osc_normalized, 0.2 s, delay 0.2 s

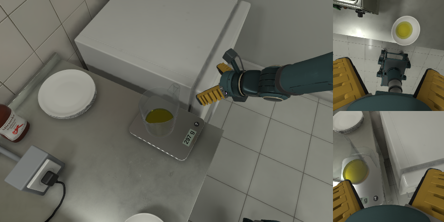R 636 -386 972, 76 -10 -64, -13 -99 0, 87. L 590 160 1172, 0 0 -100, 0 -100 0, 87. Camera 591 8 1531, 19 -41 -89, -90 -44 1

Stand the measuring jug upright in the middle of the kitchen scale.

done
